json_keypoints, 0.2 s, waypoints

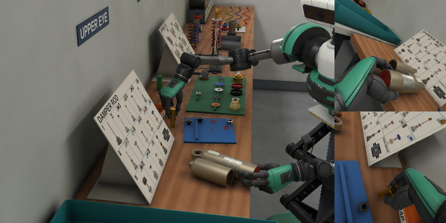R 612 -257 55, 0 0 -100, 94 35 0, 10, tips 15 29 124, 16 62 125, 7 45 62, -10 42 56, -22 42 51. L 522 183 28, 59 -78 -22, -80 -60 0, 49, tips 13 -12 124, 24 -76 126, 5 -75 125, -10 -43 56, -22 -42 51. Base. Camera 1161 1252 767, -30 -87 -40, -94 33 0
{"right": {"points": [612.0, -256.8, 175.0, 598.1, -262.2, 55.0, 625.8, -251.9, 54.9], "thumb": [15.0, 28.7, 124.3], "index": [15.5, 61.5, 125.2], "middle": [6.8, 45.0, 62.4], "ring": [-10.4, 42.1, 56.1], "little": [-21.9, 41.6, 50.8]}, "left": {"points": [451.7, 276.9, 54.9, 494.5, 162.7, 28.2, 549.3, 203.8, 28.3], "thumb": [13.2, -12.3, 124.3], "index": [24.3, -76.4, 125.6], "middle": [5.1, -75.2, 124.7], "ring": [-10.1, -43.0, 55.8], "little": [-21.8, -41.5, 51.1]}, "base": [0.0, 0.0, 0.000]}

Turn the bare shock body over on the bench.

{"right": {"points": [611.8, -256.8, 173.3, 602.2, -260.7, 53.3, 621.0, -253.7, 53.3], "thumb": [16.5, 46.5, 118.7], "index": [17.8, 44.7, 119.4], "middle": [6.8, 45.0, 62.3], "ring": [-10.6, 42.4, 55.8], "little": [-21.5, 41.6, 50.7]}, "left": {"points": [422.9, 272.2, 38.0, 482.8, 165.1, 29.3, 522.9, 201.1, 29.4], "thumb": [20.2, -55.3, 111.3], "index": [21.7, -53.1, 120.1], "middle": [6.1, -55.2, 118.7], "ring": [-10.2, -43.3, 55.5], "little": [-21.1, -40.7, 51.8]}, "base": [0.1, 0.0, 0.000]}
